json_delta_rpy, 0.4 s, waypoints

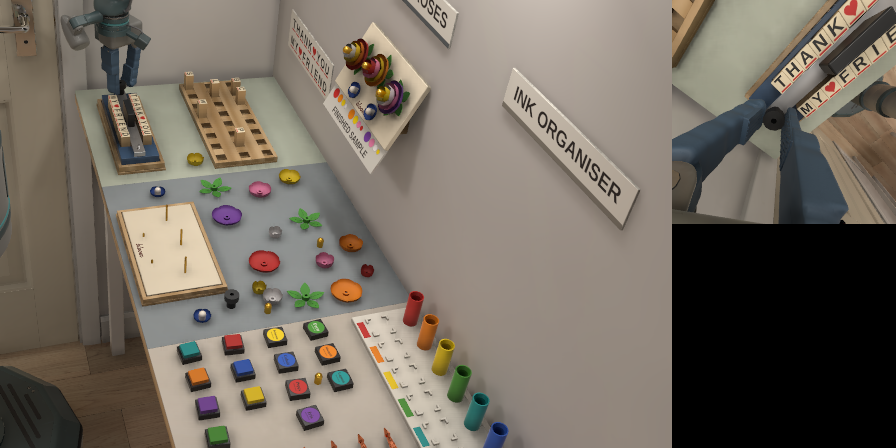R 482 158 914, 0 0 -100, -98 -21 0, 24. Base. Camera -222 -1349 1886, 54 57 -62, 79 -60 13

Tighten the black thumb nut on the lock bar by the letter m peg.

{"arm": {"position": {"x": -0.2, "y": 2.9, "z": -0.4}, "rotation": {"roll": -0.2, "pitch": -0.4, "yaw": -13.2}, "grip": 0.00}, "base": {"forward": 0.2, "left": 0.0, "turn_left": 0.0}}
